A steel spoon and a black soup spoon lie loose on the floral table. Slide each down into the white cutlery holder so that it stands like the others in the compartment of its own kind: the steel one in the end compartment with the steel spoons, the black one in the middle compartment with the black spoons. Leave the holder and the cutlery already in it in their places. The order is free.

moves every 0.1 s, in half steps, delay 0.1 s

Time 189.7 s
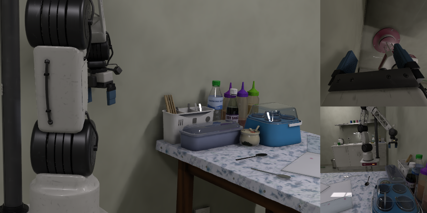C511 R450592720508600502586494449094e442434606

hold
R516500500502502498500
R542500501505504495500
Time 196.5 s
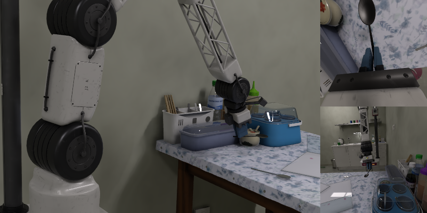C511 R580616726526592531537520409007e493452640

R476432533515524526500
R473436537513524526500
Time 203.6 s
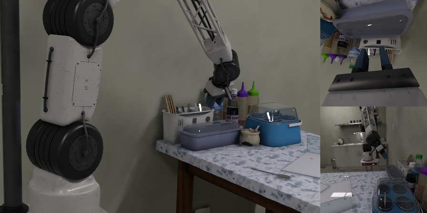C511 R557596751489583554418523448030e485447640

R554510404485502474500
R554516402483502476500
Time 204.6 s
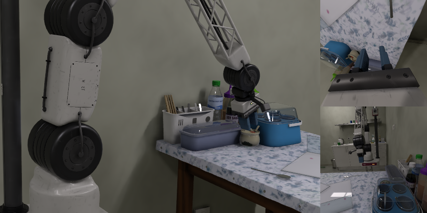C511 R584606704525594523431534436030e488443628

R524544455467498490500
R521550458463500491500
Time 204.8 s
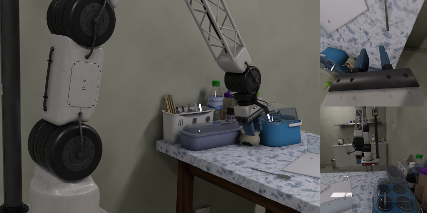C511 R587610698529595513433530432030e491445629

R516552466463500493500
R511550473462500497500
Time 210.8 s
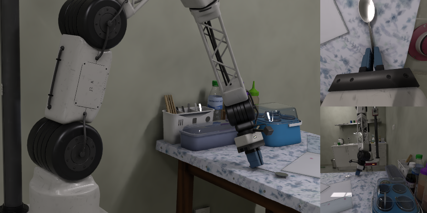C511 R590635691532590472432501426007e507462648

R493408525532500500500
R489404537538502503500
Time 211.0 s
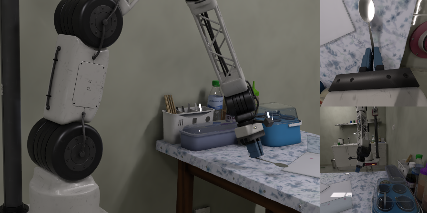C511 R589626693533592480432508427007e502457644

R486406549538502505500
R478412560537502507500
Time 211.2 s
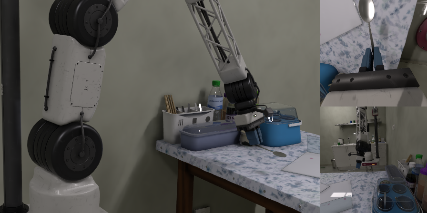C511 R588618696532594490432515429007e496451637

R477414570537502507500
R473422575535504508500
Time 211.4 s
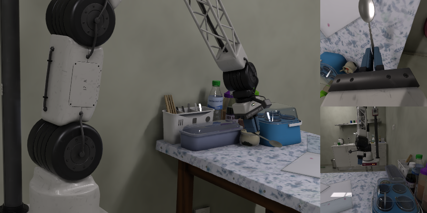C511 R586606704529595506430525433007e490446633

R470426583533504512500
R469434589531504514500
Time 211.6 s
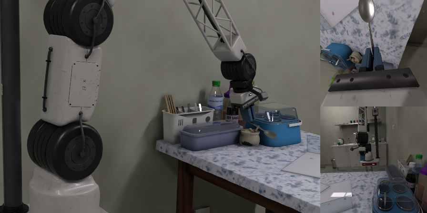C511 R582598712526595517428531438007e485443630

R466442595529504514500
R464450596526502515500
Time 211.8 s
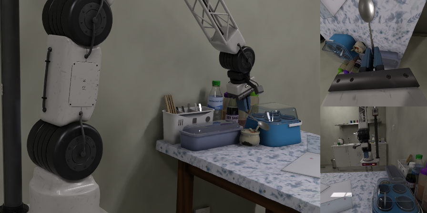C511 R580593719523594525427533441007e482441629

R463454600524502517500
R463460602524502519500
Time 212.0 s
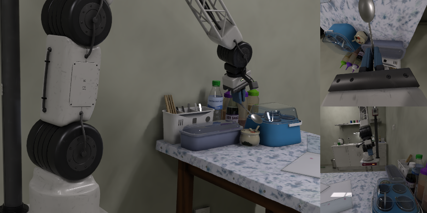C511 R575586732517592535423535446007e480441629

R461464602522502519500
R459470604520502521500
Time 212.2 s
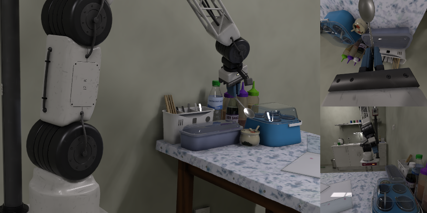C511 R572582740513590541421534449007e480441631

R459474606519502523500
R459480606517502524500
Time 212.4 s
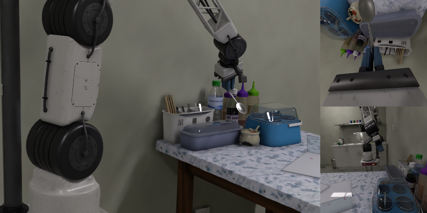C511 R567578753505587548418531453007e480442634

R459484606515500524500
R459490606515498526500
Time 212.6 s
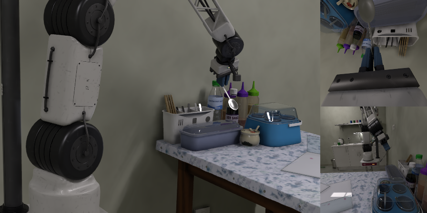C511 R564576762500585552415528455007e481444638

R456492607515498528500
R456494607514498530500
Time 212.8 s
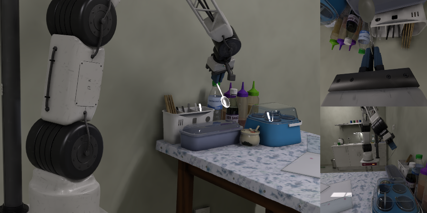C511 R558574776490581558413521456007e482446643

R457498603512496530500
R465502584509496525500
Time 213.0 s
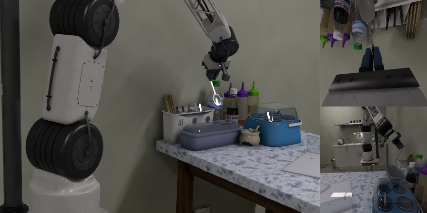C511 R554574787482577561411514456007e484449649

R474504563506496519500
R483504536505498511500
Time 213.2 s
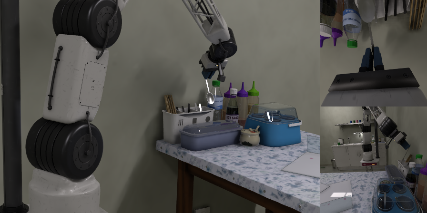C511 R550574795475573563411508455007e486452655

R492502517
R497502506500500502500
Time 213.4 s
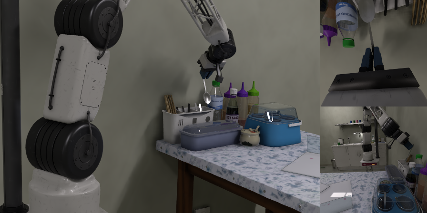C511 R549574798472572564411506455007e487454658

hold
hold
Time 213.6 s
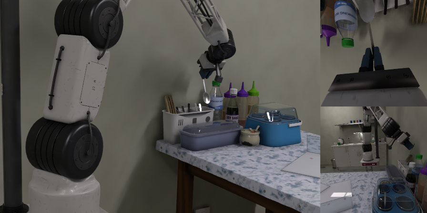C511 R549574798472572564411505455007e488454658

hold
R495514509
R490530517500498498500
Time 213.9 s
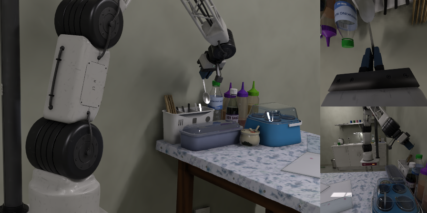C511 R549574798471572564411505455007e488454658

R490552515
R493564509e516518532
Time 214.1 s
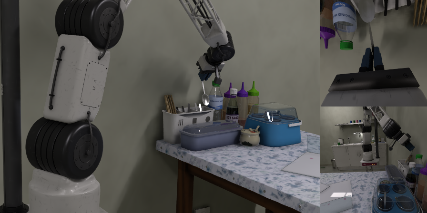C511 R548577800471572563411505454007e488455660

R496576503
R500578498
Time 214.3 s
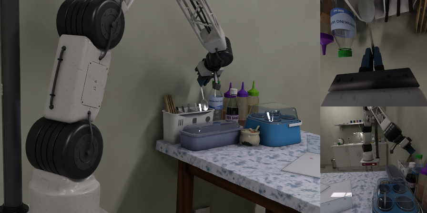C511 R547582801472572563411506454007e490457664

R502576496
R503574494
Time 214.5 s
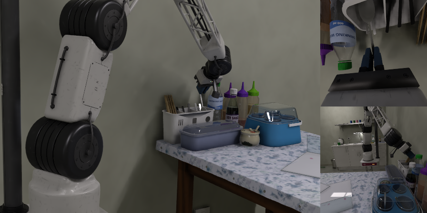C511 R547590801471572564411506454007e492460667

R505564495
R505552495
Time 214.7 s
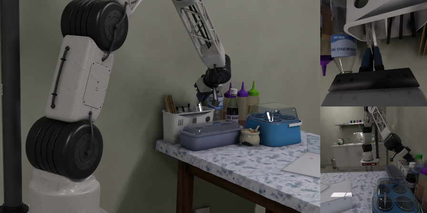C511 R547600801471572563412506454007e494463670

R502538496
R500526498
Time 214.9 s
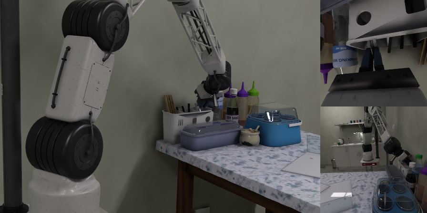C511 R548606800471572564411506454007e496466672

R500514498
hold
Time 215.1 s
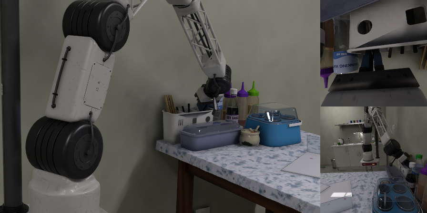C511 R548608800472572564411506454007e497467673

R500500500
hold
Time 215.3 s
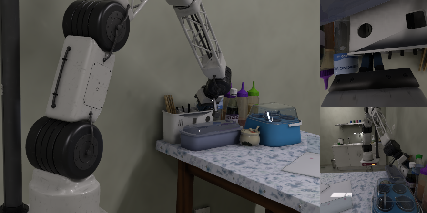C511 R548610800472572564411506454007e497468673

hold
R500500500500500500511
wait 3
